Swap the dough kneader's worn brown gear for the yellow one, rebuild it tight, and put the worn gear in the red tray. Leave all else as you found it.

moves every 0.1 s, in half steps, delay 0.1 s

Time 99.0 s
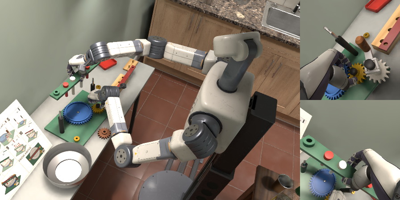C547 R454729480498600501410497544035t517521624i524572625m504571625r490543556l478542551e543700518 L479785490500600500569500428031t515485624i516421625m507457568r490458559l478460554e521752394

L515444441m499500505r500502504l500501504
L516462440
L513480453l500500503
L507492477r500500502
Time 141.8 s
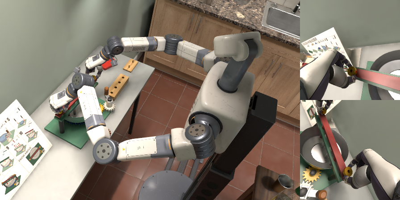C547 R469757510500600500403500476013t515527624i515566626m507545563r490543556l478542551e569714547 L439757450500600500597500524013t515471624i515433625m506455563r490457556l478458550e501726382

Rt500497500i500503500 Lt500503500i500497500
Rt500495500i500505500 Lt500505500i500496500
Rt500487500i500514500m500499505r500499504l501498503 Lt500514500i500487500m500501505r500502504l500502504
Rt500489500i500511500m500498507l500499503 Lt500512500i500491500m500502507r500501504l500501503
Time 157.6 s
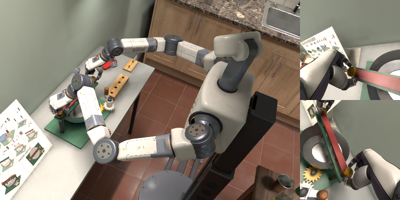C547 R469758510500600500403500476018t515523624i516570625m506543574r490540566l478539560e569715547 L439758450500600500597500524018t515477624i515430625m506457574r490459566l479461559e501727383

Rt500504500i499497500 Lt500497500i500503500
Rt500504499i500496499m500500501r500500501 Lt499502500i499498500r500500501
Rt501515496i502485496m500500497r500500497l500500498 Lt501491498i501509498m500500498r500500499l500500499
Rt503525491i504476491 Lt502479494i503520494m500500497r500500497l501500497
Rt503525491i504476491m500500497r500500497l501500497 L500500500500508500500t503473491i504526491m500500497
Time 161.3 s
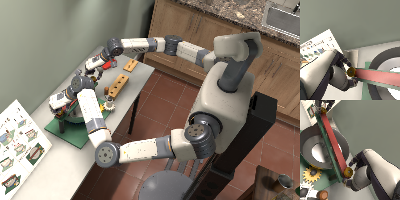C547 R469758510500600500403500477020t515522624i515571625m506543574r490540566l479539559e569715547 L439758450499600501597500522019t515478624i515430625m507457574r490460566l478461559e503730384

Rt501512498i501488498m500500499r500500498l500501499 Lt501488498i502512498m500500499r500500498l500500499
Rt500497501i500503501m500500501r500500501l500500501 Lt499503501i499495501m500499501r500500501l500500501
Ri499500501 Li499497501
R499500502t501505499i500497499r500500501 Lt500494499i500506499m499500500r500499500l501500500
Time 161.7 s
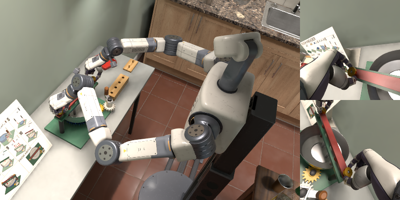C547 R469758510500600500403500477017t515524624i516569625m507543574r490540566l478539559e568715547 L439758450500600500597500524018t515476624i515431625m507456574r490460566l478461560e503730384

Rt502518495i502483495m500500497r500500497l501500498 Lt502480495i503520494m500500497r500500497l501500497
Rt502528491i504474491 Lt503471490i504529489
Rt503527491i504476491m500500497r500500497l501501497 L500500500i504526490m500500497r500500497
Rm500500497r500500497l501501497 Li504526490m500500497r500500497l500500498
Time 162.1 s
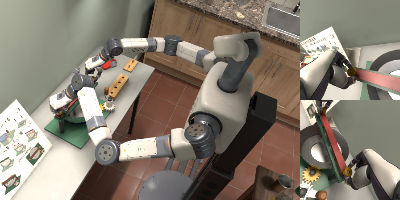C547 R468758510500600500403500477011t515527624i516564624m507543571r490540563l479539557e568715547 L439758450500600500597500524011t515472624i515435625m507456571r490460563l479461557e503730384

Rm500500497 Lm500500497r500500497l500500498
Rm500500497r500500497l500500498 Lm500500497r500500497l500499498
Rm500500497r500500497l500500498 Lm500500497r500500497l501499498
hold
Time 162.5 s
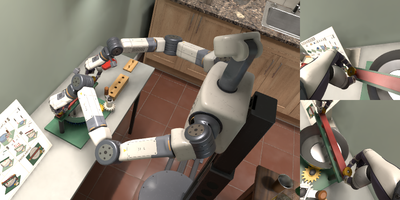C547 R468758511500600500403500477011t515527624i518564624m507543567r490540560l479540554e568715547 L439758450500600500597500524011t516472624i515435625m507456567r490460559l479460554e503730384

Rm500500497r500501497l500501498 Lt502475491m500500497r500499498l500499498
hold
hold
Rt504526491m500501498r499501499l500501499 Lm500499498r499499499l500499498
hold
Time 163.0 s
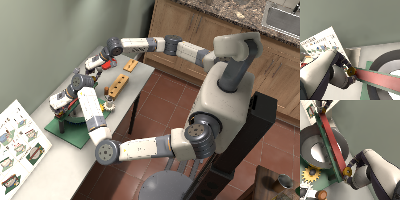C547 R468758511500600500403500477012t515527624i518564624m507544563r490542557l478542551e568715547 L439758450500600500597500524011t516472624i515435625m507455563r490459557l478458551e503730384

hold
R501500498500538500500m500501499r500502499e497518490 L500498500500538500500r500499499
R501500498500578500500 L500498500500580500500
R500500496500602500500 L499500497500602500500
R499500497500604500500 L499500497500604500500
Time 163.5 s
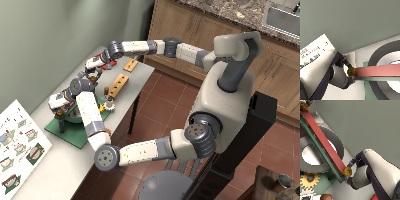C547 R469758511500600500402500520012t514528624i518564624m507545562r490543556l478542551e566718544 L439758450500600499598500479011t516472624i515435625m507455563r490458556l478458551e503730374

R499500497500596500500t507526491 L501498498502594501500
R498500499502586501500 L500498500503584499500
R499500497502578501500e454496449 L500498500503576499500t500475491r500499500
R499500497500576500500 L500498500501574498500
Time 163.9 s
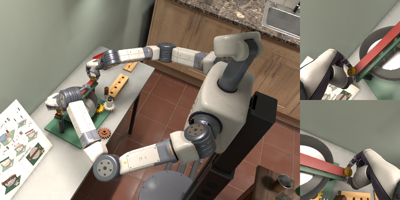C547 R469758511500600500431500573012t514527624i518564624m507545562r490543556l478542551e558720534 L439758450500600499568500427011t516471624i515435625m507455563r490458556l478458551e502727367

R496500498500576500500t508527490 L498498499500574500500
R496498498500574500500e454492433 L498498499502574501500
R496498498503574499500 L500498500502574501500
R496500498503576499500t510527490 L500498500500574500500
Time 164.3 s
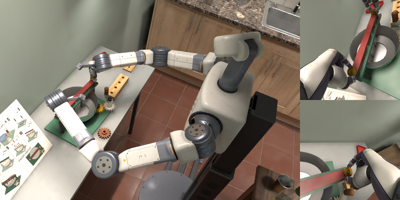C547 R469758511500600500476500597012t512528624i518564624m507545562r490543556l478542551e550718522 L439758450500600500523500403011t516471624i515435625m507455563r490457556l478458551e500724371

R498500499500576500500 L500498500500576500500
R498500499500574500500t513527490e460466425 L500500500500574500500
R498500499500572500500e459448427 L500500500500572500500
R498500499502568501500e459440420 L498500499498566499500t497475491i505527490
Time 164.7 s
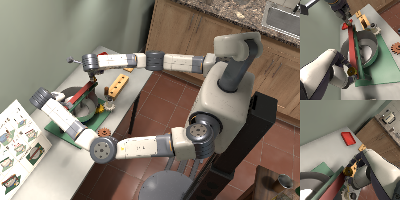C547 R469758510500600500527500596011t511528623i519564625m507545562r490543556l478542551e542712507 L439758450500600500472500404011t518471624i515435625m507455563r490457556l478458551e497716385

R498498499500552500500t515527490 L500498500498550499500
R500500500500476500500e510520528 L500500500500476500500
Rt519527490
L502500496502472501500i500524490
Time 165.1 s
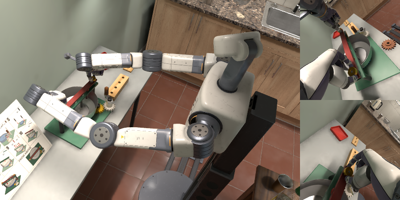C547 R469758510500600500530500595012t513528624i519565625m507545562r490543556l478542551e541712506 L439758450500600500469500405011t515472624i520436626m507455563r490457556l478458551e496715386

L498502499
hold
L498502499500512500500
L497502501500532500500t502475491i500525489
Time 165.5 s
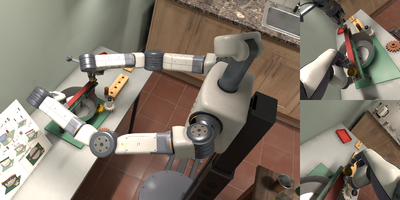C547 R469758510500600500527500596012t515528624i519565625m507545562r490543556l478542551e542712507 L439758450500600501469501405011t515472624i520436626m507455563r490457556l478458551e496715386

L497502501500546500500
L500502500498534499500
R497502501500500500500 L500502500500494500500
R498502499 L495500502t500474490i495522490
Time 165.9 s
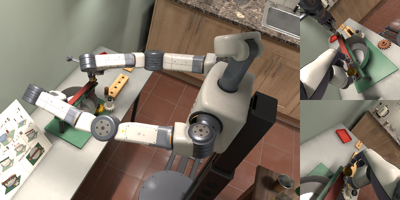C547 R469758510500600500527500596012t515528624i519565625m507545562r490543556l478542551e542712507 L439758450500600500453500411009t516471624i525439625m507455563r490457556l478458551e496709394

hold
Rt513526489i500475490 Lt505476491i497523490
hold
L495504502500500500500t502475491
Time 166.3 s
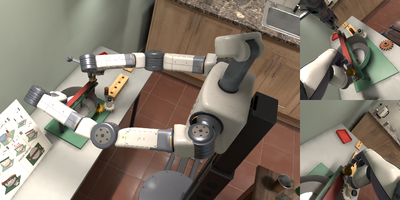C547 R469758510500600501526499596012t517528624i515565625m507545562r490543556l478542551e542712507 L440758450501600501457501410010t517471624i517437625m507455563r490457556l478458551e496711392

Rt512526490i504478492
hold
hold
Rt510526490i503476491 L497502501500500500500
hold
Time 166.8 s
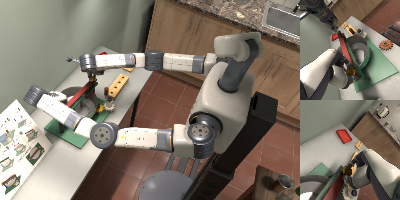C547 R469758510500600500526500596012t518528624i516566625m507545562r490543556l478542551e542713508 L440759449501600501456501410009t516471624i517437625m507455563r490457556l478458551e496712391

hold
Ri504477492 Lt500476491
hold
L497502501500500500500
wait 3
L497502501t500485495i501515495
Rt509526491i503476491 Lt500498499i500503499
Lt500502500i500498500
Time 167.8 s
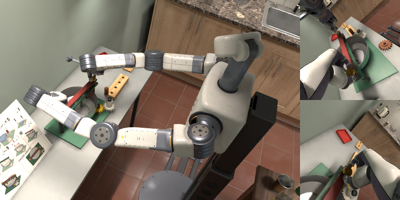C547 R469758510500600500526499596012t517528624i515566625m507545562r490543556l478542551e542712508 L440759449501600500455501411010t515471623i516436625m507455563r490457556l478458551e496712392

Lt500503500i501497500
Lt500509500i500492500m500500502r500501501l500501501
Lt499510501i499490501m500501506r500500503l501503503
Lt500507501i499493501m500502507r500501504l500501504
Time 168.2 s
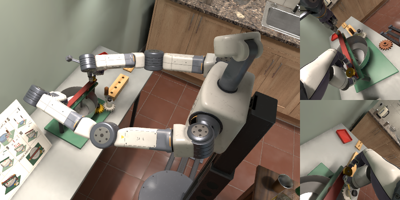C547 R469758510500600500526500596012t517528624i515565625m507545562r490543556l478542551e542712508 L440759449501600500455501411022t515479624i516428625m507456565r490458557l478459552e496712392

Lt500502500i499498500m500501507r500503504l501502504
L497500503t500499500m500500506r500503504l500501505
L491498507499496502500r500502504
L485496511498486504500r500500502
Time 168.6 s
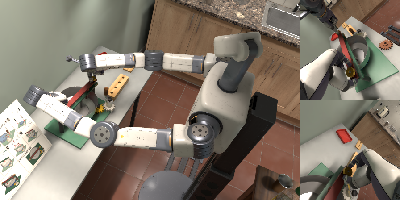C547 R469758510500600500526500596012t517528624i515565625m507545562r490543556l478542551e542712508 L439759450501600500456501410024t515481624i515426625m507457573r490461563l478461557e496711393

L489498506499462502500r500500502l500500502
L495500502502440501500r500500502
L499502497502428501500
L501500498502416501500r500499501
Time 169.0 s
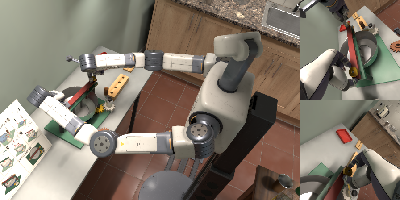C547 R469758510500600500527500596012t517528624i515565625m507545562r490543556l478542551e542712508 L437758451499600500491500400024t515481624i515426625m507457574r490461565l478461559e498719381

L502502501500404500500e528560436
Rt508526490 L503502503503396499500e539576473
L501500503503392499500e539574499
L498498499502422501500
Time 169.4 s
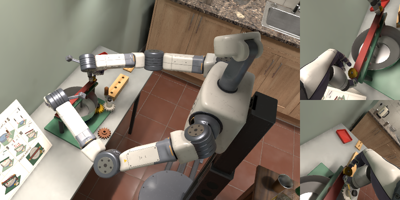C547 R469758510500600500526500596012t516528624i515565625m507545562r490543556l478542551e542712508 L438758451500600500558500418024t515481624i515426625m507457574r490460566l478461559e504733373

L497498501500462500500
L497500501500490500500
hold
L500502500
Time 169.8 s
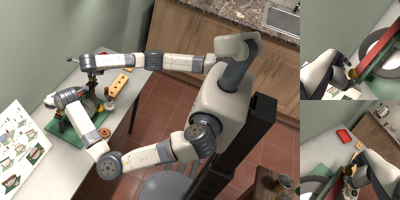C547 R469758510500600500527500596012t516528624i515565625m507545562r490543556l478542551e542712508 L438758451499600501570501429024t515481624i515426625m507457574r490460566l478461559e505735373

L501502498t500499500
L502504494t501491499i501507499m500500499r500500499l501500499
L503502493t500495500i500504500m500500501r500500501l501500500
L502502494t500496500r500500501
Lt499503501i499502501
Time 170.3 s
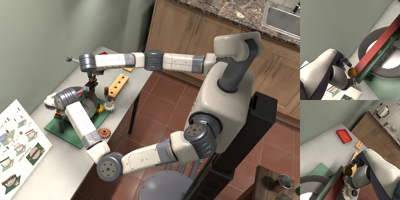C547 R469758510500600500527500596012t516528624i515565625m507545562r490543556l478542551e542712508 L438758450499600501570501429017t515476624i516430625m507457574r490460566l479461559e506735372

hold
Lt500503500i500504500
Li500505500
Li500505500
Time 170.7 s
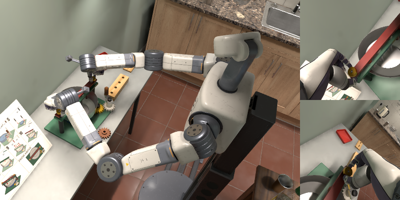C547 R469758510500600500527500596012t516528624i515565625m507545562r490543556l478542551e542712508 L438758450499600501570501429018t515479624i515434626m507457575r490460566l479461559e506735372

Lt500495499i500503499
Lt501486497i502511496m500500498r500500498l500499499
Lt502476494i504521492m500500497r500500497l500500497
Lt502474492i504525490m500500497
Lt502484496i502517495m500500497r500500497l501500497
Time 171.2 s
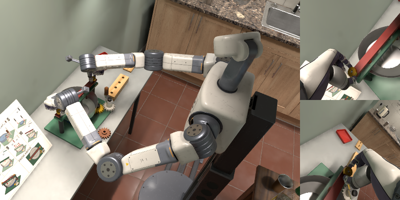C547 R469758510500600500527500596012t516528624i515565625m507545562r490543556l478542551e542712508 L438759450499600501570501429012t515473624i516436625m507457572r490460564l479461558e506735372

Rt507525491 L500500500498508499500t501491498i501511497m500500497r500500497
L500500500498534499500t502489497i502513496m500500497l501499498
L500500500500560500500t501491498i501511497m500500497r500500497l500500498
L500500500500572500500i502512497m500500497l500500498
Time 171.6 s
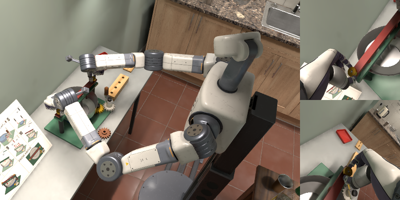C547 R469758510500600500527500596012t516528624i515565625m507545562r490543556l478542551e542712508 L438759450500600500558500419012t517473624i515435625m507456569r491460561l480460555e504733372

L500500500500574500500t498488497i502515496m500500497r499500497l500500498
L502500501500574500500t498485496i503518494m500500497l500499498
L500500500500574500500t497482494i504521492m500500497r500499498
L501500498500574500500t496480493i505524490m500499498l500499499
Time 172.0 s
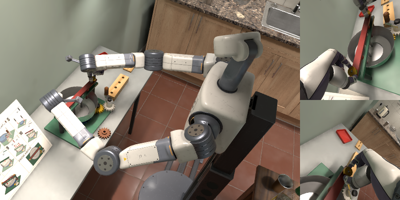C547 R469758510500600500527500596012t516528624i515565625m507545562r490543556l478542551e542712508 L438759450500600500511500401011t520472624i515435625m507456565r490460558l479460552e500726379

L503500499500566500500t495478492i505527489r500499499l500499499
R500500500500500500500 L502500501500486500500t493478492m500499499r499499499
Li503527489
Lt493476491r500498499
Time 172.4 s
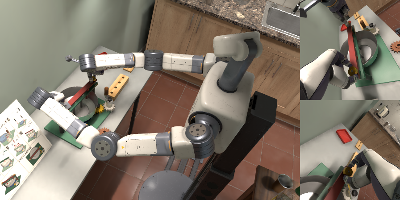C547 R469758510500600500526500597012t515528624i515565625m507545562r490543556l478542551e542712508 L438759450500600500496500400012t519473624i518436625m507455563r490459557l478459551e500725380

hold
hold
Rt505518494i503483494 Lt498483495i497520492
Rt501506499i501495499 Lt502496499i498503499
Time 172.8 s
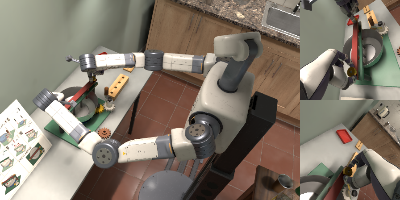C547 R469758510500600500526500597012t516528624i515565625m507545562r490543556l478542551e542712508 L439759450500600500498500400010t515472623i523438625m507455563r490457556l478459551e500725380

Rt500499500i500501500 Lt503502501i499496501r500501500
Rt500497500i500503500 Lt503504500i501494501
Rt500494500i499505500m500500501 Lt502504500i501495500
Rt500493500i499507500m500499505r500499502l500500503
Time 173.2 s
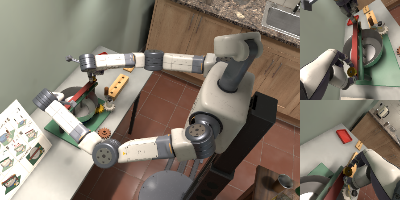C547 R469758510500600500526500596016t515525624i515568625m507545562r490543556l478542551e542712508 L438759450500600500498500400016t518475624i522433626m507455563r490458556l478459551e500725380

Rt500496500i500505500m500499506r500498506l501498505
Ri500501500m500500506r500498504l501497504 Lt499502500i497498500m500501505r500501502l501502502
R500496500t500497500i500502500m500500506r500498506l501498504 L500496500t498505500i496494500m500502507r500501506l500502505
R500480500m500500505r500499505l500500503e499484508 L498480499i496494500m499502508r500501505l500502505
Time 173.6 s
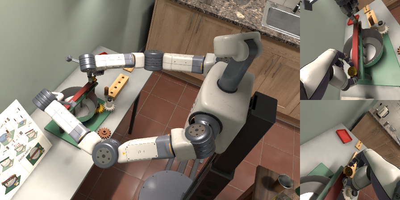C547 R469758510500600500527499596024t515520624i515573625m507544570r490541561l479539556e542712507 L438758450500600500498500400021t517479624i520429625m507456567r490459559l479460553e500725380

R500466500500496500500t500498500m500499504e498474516 L498466499500496500500t498503501i496495500m499500506
R499460502500484500500l500500502 L500460500500484500500i496498500m500499504r500500502
R502464501500470500500r500500501 L502464501498472499500l501500502
R502466501500462500500e516486550 L502466501498464499500r500500502
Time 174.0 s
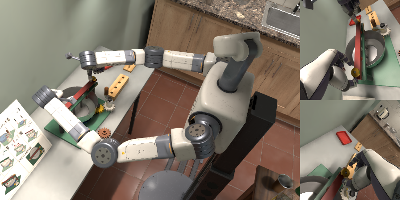C547 R469752510500600500520499598026t515518624i515575625m507543574r490540565l478540559e543709513 L438752450500600500505500400027t516482625i516424625m506456573r490459562l478461556e499723378

R502470501500464500500e515480547 L500472500500466500500m500500501r500500502
R500482500498478499500e509480530 L500484500500480500500r500500502l500500502
R501494498498490499500 L500494500500492500500r500500502
hold
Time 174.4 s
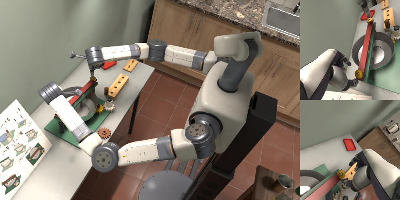C547 R469747510500600500499500600026t515518624i515575625m507543574r490540566l478539559e545705519 L438747450500600500524500403027t516482625i515424625m507456574r490459565l479461559e500724376

R498500499
hold
B500495504
B500482514
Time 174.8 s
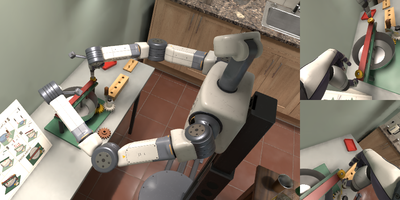C547 R469747510500600500499500600026t515518624i515575625m507543574r490540566l478539559e545705520 L438747450500600500524500403027t515482625i515424625m507456574r490459566l479461559e500724376

B500466528
B499453538
B498447543
B497449541
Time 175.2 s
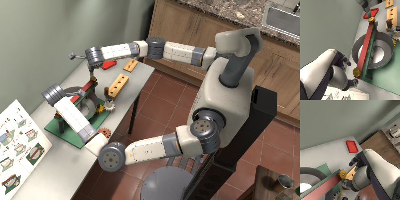C547 R468747512500600500489500599026t515518624i515575625m507543574r490540566l478539559e542705528 L443747449500600500534500406027t515482625i515424625m507456574r490459566l479461559e512724381

B496458534
B496473522
hold
hold
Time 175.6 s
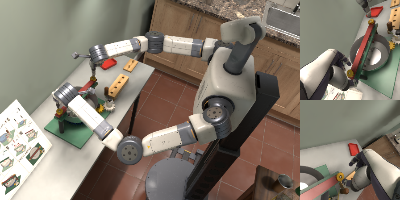C547 R469747513500600500482500598026t515518624i515575625m507543574r490540566l478539559e541705534 L449747448500600499540500408027t515482625i515424625m507456574r490459566l479461559e522724385

hold
hold
hold
hold
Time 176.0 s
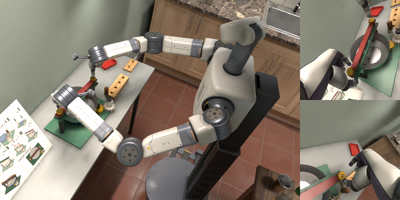C547 R468747511500600500482500598026t515518624i515575625m507543574r490540566l478539559e541705534 L448748447500600500540500408027t515482625i515424625m507456574r490459566l479461559e521724385

hold
hold
hold
hold
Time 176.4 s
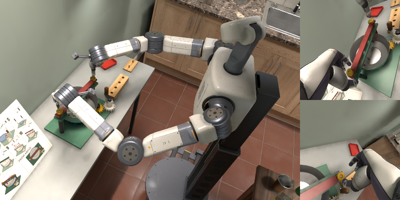C547 R468747512500600500482500598026t515518624i515575625m507543574r490540566l478539559e541705534 L448747447500600500540500408027t515482625i515424625m507456574r490459566l479461559e521724385

R517502479500498500500t500501500e500494504
R536506454500494500500t500505500i501496500e498486506
R549518429500492500500t500500501i501500500e497482501
R553532418500492500500t500507499i501493499m500500499r500500499l500500499e495480491
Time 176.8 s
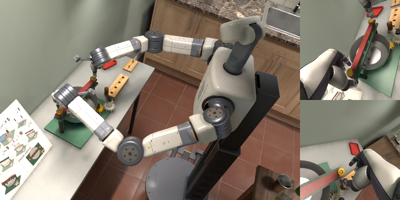C547 R473748506500600500479500598023t515520624i515574625m507543574r490540566l478539559e541703535 L448747448500600500540500408027t515482625i515424625m507456574r490459566l479461559e521724385

R553542414500492500500t500498500i500501500m500500501r500500501l501500500e491476479
R551546413498492499500e487476464
R546550415499492497500r500500501l500500501e490488457
R542558414499490497500
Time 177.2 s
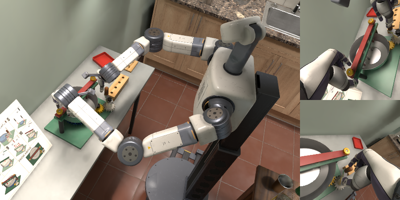C547 R483757488499600500474500597024t515520624i515574625m507543575r490540566l479539559e539699528 L448747447500600500540500408027t515482625i515424625m507456574r490459566l479461559e521724385

R535562415500490500500
R529566414500490500500
R523570419500492500500
R517578423498492499500e512560429
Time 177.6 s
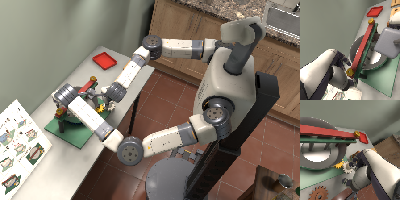C547 R490770471500600500467499594025t515519624i515574625m507543575r490540567l478539560e539708515 L448747447500600500540500408027t515482625i515424625m507456574r490459566l479461559e521724385

R509584430498490499500e521572433
R505590440500490500500e529578434
R500582459499492502500e530568448
R498566480499494502500e527554466
